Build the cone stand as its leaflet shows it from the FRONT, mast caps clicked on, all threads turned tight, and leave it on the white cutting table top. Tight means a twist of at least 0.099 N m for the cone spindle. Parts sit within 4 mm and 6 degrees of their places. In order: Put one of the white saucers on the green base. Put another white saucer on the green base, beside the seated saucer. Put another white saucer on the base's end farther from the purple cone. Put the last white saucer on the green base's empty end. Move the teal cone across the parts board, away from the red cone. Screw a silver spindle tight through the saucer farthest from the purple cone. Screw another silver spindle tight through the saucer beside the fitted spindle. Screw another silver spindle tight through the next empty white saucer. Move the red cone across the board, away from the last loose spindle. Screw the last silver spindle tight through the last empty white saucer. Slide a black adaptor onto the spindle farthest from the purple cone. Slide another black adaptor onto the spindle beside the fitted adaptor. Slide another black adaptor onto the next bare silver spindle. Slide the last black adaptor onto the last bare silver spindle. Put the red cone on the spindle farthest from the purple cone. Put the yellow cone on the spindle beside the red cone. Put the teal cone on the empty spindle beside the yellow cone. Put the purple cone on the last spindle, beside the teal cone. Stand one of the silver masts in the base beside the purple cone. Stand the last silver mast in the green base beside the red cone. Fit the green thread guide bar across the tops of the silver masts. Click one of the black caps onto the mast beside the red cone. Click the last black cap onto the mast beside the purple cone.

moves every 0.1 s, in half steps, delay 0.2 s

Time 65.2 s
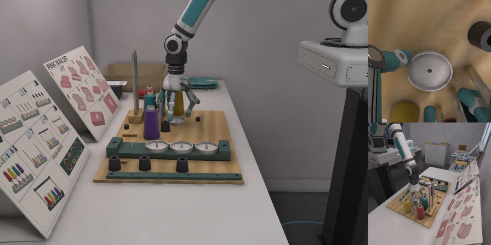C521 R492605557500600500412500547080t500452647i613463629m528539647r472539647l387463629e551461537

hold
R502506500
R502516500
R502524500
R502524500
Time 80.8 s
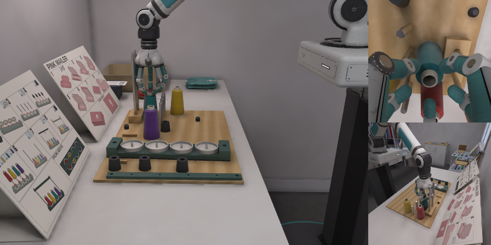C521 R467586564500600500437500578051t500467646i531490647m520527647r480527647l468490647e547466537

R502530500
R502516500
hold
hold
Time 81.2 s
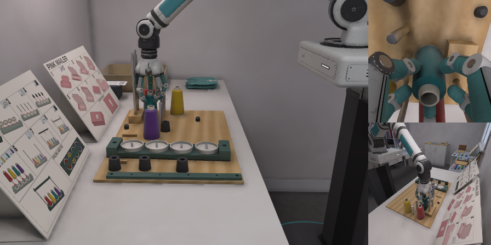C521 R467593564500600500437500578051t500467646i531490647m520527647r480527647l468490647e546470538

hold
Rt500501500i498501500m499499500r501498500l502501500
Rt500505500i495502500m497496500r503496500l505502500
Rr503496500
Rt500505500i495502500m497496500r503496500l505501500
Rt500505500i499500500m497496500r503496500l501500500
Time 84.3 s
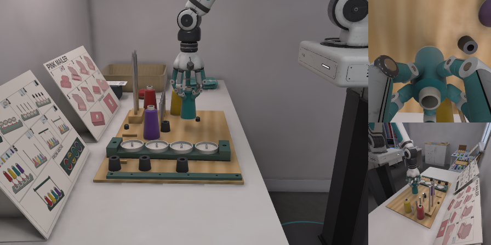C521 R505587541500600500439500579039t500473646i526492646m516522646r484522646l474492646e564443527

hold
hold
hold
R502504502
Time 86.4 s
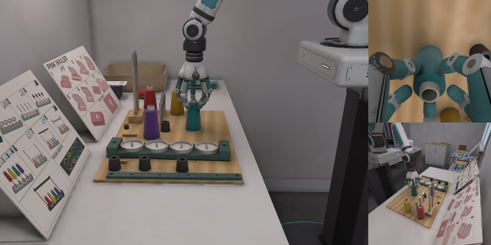C521 R507588540500600500439500579052t500466647i533489647m520527646r480527647l467490647e566442526

hold
R502498502500500500500
hold
hold
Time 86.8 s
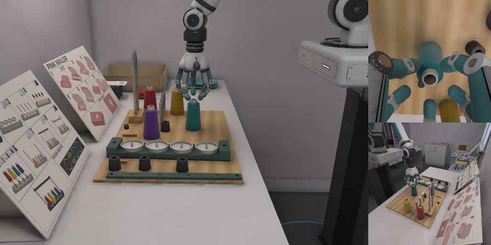C521 R507583540500600500439500579053t500466646i533490647m520527646r480528647l467489647e568440526

hold
R485482506500488500500t500503500i496501500m498498500r502497500l504501500
R468468511500476500500t500507500i493502500m496495500r504494500l507502500
R451470516500466500500t500510500i490503500m494492500r506492500l510503500
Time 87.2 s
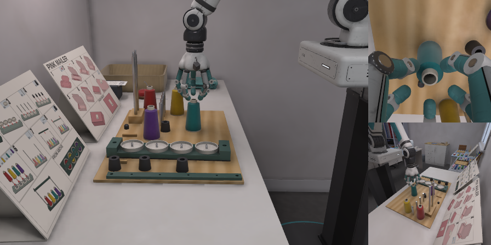C521 R506582540500600500437500577052t500467646i532490647m520527646r480528647l467490647e568439526

R440482521500458500500t500511500i489503500m494491500r507491500l511503500
R431500523500450500500t500503499i495501498m498497499r503496498l505502498
R427516526500448500500t500507497i489504495m494492496r507491495l511504495
R431526525500450502500t500502500i497501500m499498500r501498500l503501500
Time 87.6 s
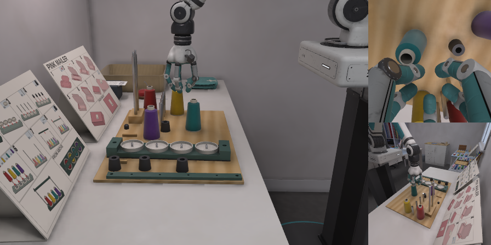C521 R493578544500600500416500554030t500478646i522493647m514519646r487519647l478493647e564444527

R440530521500456502500t500500501i499500500m500499500r500500501l501500500
R453530515502466502500t500504499i495502498m496495498r503495498l505502498
R468530511502478502500t500500501i501500501m500500501r500500501l499500501
R485518506500488502500t500502499i498501499m499498499r502498499l502501499
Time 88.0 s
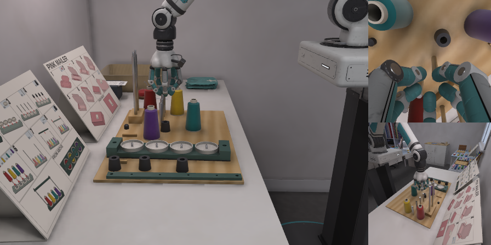C521 R480584549500600500403500525023t500480646i517494645m512516645r489515645l483495645e554454530

Rt500506497i492502496m495494496r505493496l508502496
Rt500499501i502499502m501502502r499502502l498499502
Rm502503503r497504503
Rr496505503
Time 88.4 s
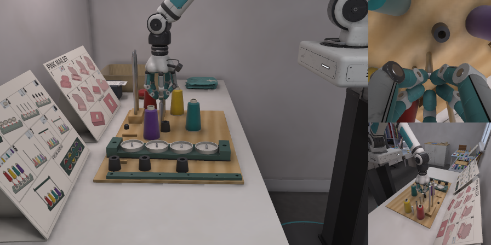C521 R478587549500600500402500519013t500485644i513496643m508512643r492511644l487496643e552457531

Ri503499501l497499501
R502500500
R502508500
R502516500
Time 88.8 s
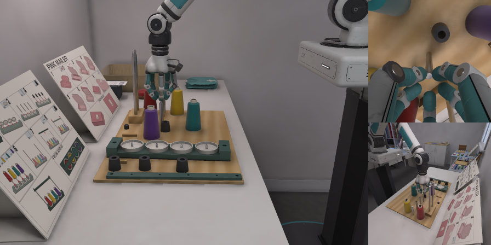C521 R478587549500600500402500519023t500480647i519494647m511516647r488516647l481494647e552457531

R502522500
R502526500
R502524500
R502518500
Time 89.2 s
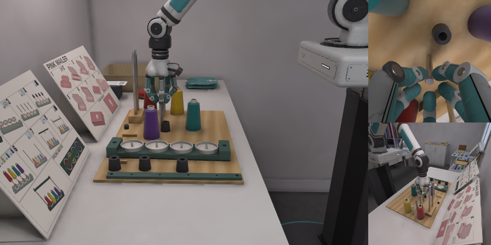C521 R478592549500600500402500520023t500480647i519494647m511516647r488516647l481494647e550459531

R502510500
hold
hold
hold
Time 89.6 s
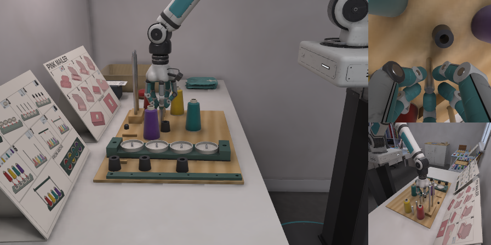C521 R478595549500600500402500520023t500480647i519494647m511516647r488516647l481494647e549461531

Rt500504500i497501500m498497500r502497500l503501500
Rt500505500i495502500m497496500r503496500l505502500
Rt500506500i495502500m497496500r503496500
Rt500506500i495502500m497495500r503496500l505502500
Rt500506500i495502500m497495500r503496500l505502500
Rt500506500i494502500m497495500r503496500l506502500
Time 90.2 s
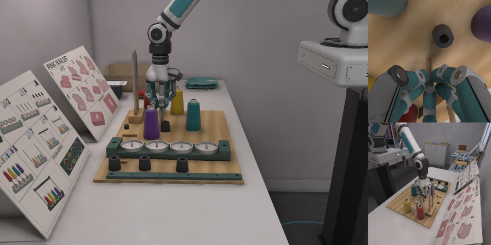C521 R478595549500600500402500520013t500487647i514496647m508512647r491512647l486496647e549461531

Rt500500499i494502499m499499499r500499499l502500499
Rt500505497i495501497m496494496r503495497l506501497
Rt500509494i490503493m492489492r507490493l511503493
Rt500513493i485505490m490485490r511486490l516505490
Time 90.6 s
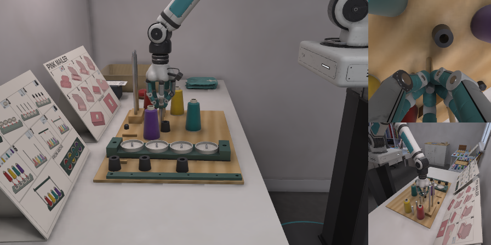C521 R478595549500600500402500520010t500488648i511496648m508511648r492511647l487496648e549461531

R502484500500498500500t500513493i485505490m490485490l517505490
R505460497500496498500l516505490
R511438484500486498500m490486489
R524430465500468500500r510486490
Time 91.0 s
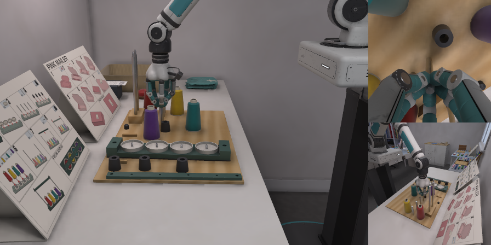C521 R478591549500600500402500518008t500489647i511497647m507510647r493510647l489497647e551459531

R535440449500454500500
R538460439500444500500
R542482430500436500500
R549494421500426498500
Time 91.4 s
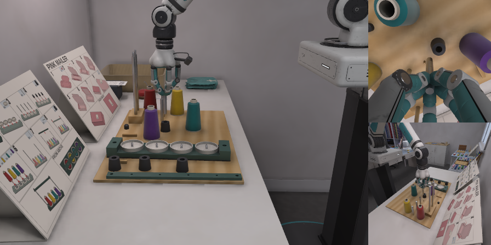C521 R484579539500600500401500487008t500489647i511497647m507510647r493510647l489497647e558448525

R555498414500420498500
R555500414500420500500
R555500414498420500500
R555500414498418498500
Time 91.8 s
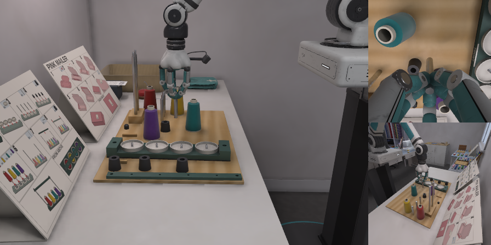C521 R495579521500600501424500435008t500489647i511497647m507510647r493510647l489497647e564441516

R555500414500418498500
R555502414500420500500
R554504418498422500500
R551510423498428500500
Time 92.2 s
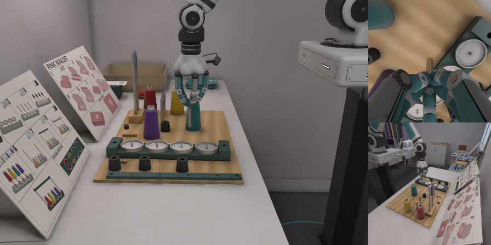C521 R506579502500600501476501403008t500489647i511497647m507510647r493510647l489497647e570437508

R541518438498440500500
R529526456498458500500
R518524477498476498500
R507512493500490500500
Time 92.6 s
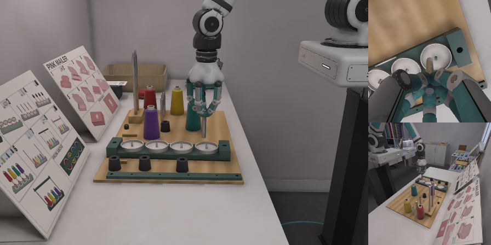C521 R515583488500600501520501402008t500489647i511497647m507510647r493510647l489497647e572437501

hold
hold
hold
hold
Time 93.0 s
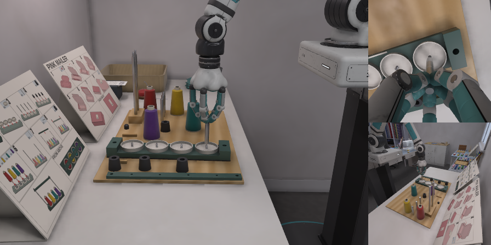C521 R516585487500600501525501403008t500489647i511497647m507510647r493510647l489497647e571438500

hold
Rm490486490l516506490
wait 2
R502500502
hold
R502500502
R502502500
R502506500
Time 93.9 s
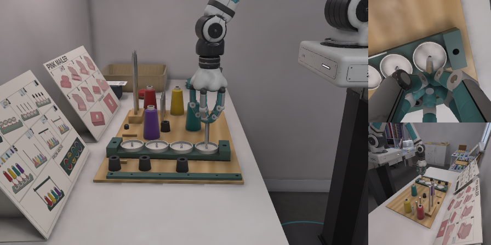C521 R516585487500600501525501403008t500489647i511497647m507510647r493510647l488497647e570438500

R502506502
R502506502
R502508502
R502508502
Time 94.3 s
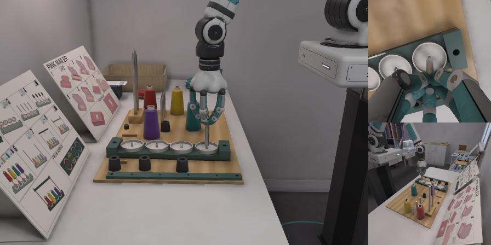C521 R516587487500600501525501403008t500489647i511497647m507510647r493510647l488497647e569439500

R502508502
hold
R502502502
hold
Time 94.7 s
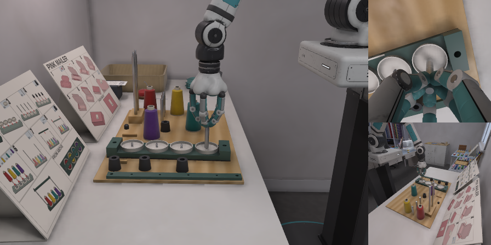C521 R516589487500600501525501403008t500489647i511497647m507510647r493510647l489497647e568440500

hold
R502502500498544500500
R502502500498586500500
R502502502500604500500
R502502502500606500500
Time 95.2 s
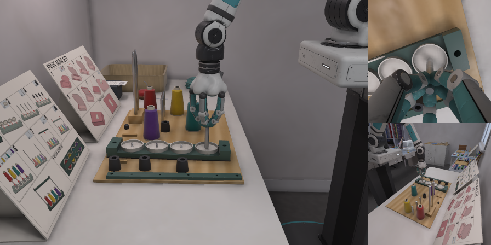C521 R516589487500600500503500400008t500489647i511496647m507510647r493510647l489497647e568440500

R502502500500606500500
R500502502500604500500
R500502502500604500500
R500502502500606500500i486506491m489487491r509486490
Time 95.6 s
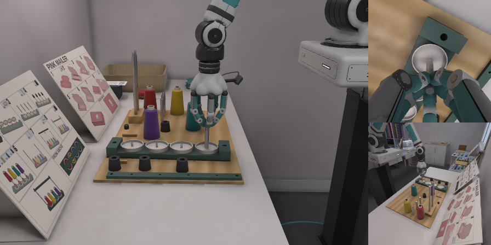C521 R516589487500600500426500433008t500489647i511496647m508509647r493510647l489497647e568440500

R502502502500606500500
R502502502500606502500
R500502502500606502500
R500502502500606500500
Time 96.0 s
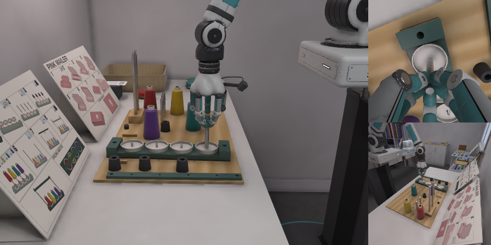C521 R516589487500600501400500504008t500489647i511497647m507510647r493510647l489497647e568440500

R502502502500606500500
R501502504500604500500
R501502504500604500500
R501502504500606500500
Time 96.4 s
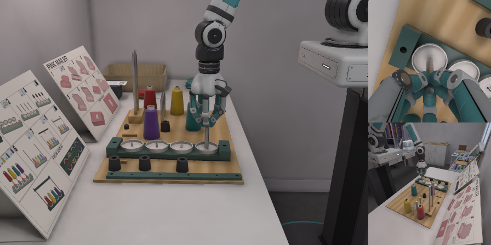C521 R516589486500600501425500566008t500489647i511497647m507510647r493510647l489497647e568440500

R501502504500606502500
R502502502500606502500
R502502502500606500500
R501502504500606500500
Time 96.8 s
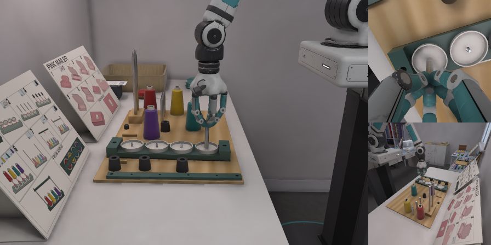C521 R516589486500600500493500600008t500489647i511496647m507509647r493510647l489497647e568440500

R504502503500606500500
R504502503500606500500
R504502503500600500500
R504502503500566500500
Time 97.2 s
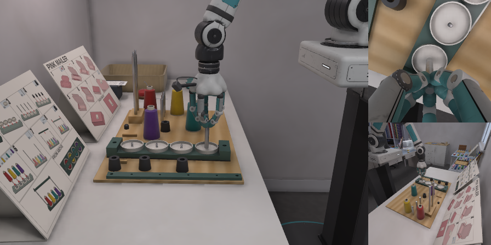C521 R515589487500600500572500569008t500489647i511497647m507510647r493510647l489497647e568440500

R504502503500526500500
hold
hold
R504502503500496500500t500507496i492503495m494493495r505492495l509503495
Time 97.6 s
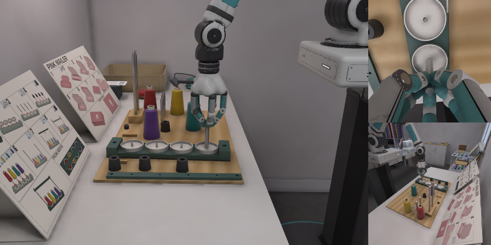C521 R515589487500600500589500545008t500489647i511497647m507510647r493510647l489497647e568440500

R504500503500492500500t500501500i499500500m499499500r500499500l501500500
R504500503500488500500t500499500i501500500m501500500r500501500l499500500
R504500503500478500500m501500500
R504502503500446500500t500499499i501500499m501500499r500501499l500500499
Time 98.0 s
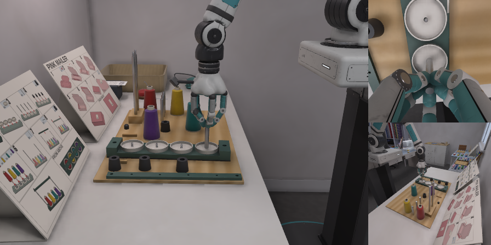C521 R515589487500600500587500550011t500488648i512496647m508511648r492511647l487496648e568440500

R504500503500414500500m501501499l499500499
R502498502500398500500t500496499i504498499m503504499r497504499l496499499
R502498502500396500500t500494499i506498500r497504500l495499499
R502498502500396500500t500496499i504498500m502503500r498502500l496499500
